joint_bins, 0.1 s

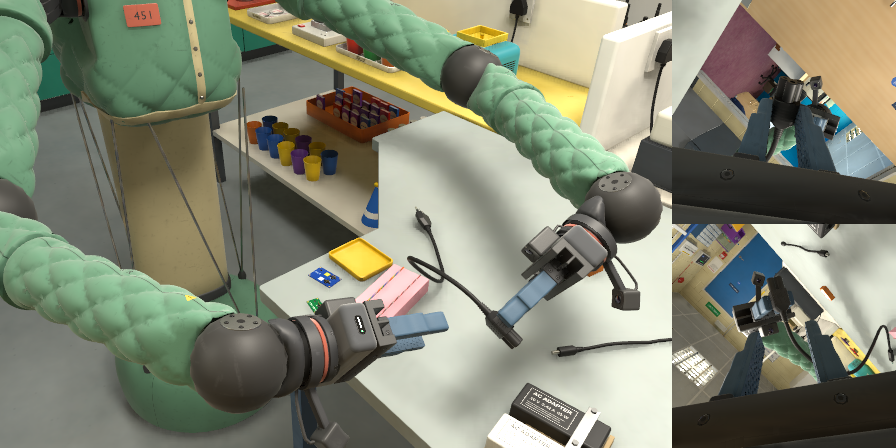R joints 66 18 -52 55 -55 64 -136, 1041 22 173, 5 97 -23, -48 -18 -86, 40. L joints 71 29 -62 56 129 -65 45, 1053 133 155, 12 -92 -37, 52 -26 81, 23. Torso joints 696. Camera 1412 -286 639, -72 39 -57, 48 88 0

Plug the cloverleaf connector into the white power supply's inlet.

123 124 133 127 133 121 126 93 126 128 129 128 137 130 125 0 129
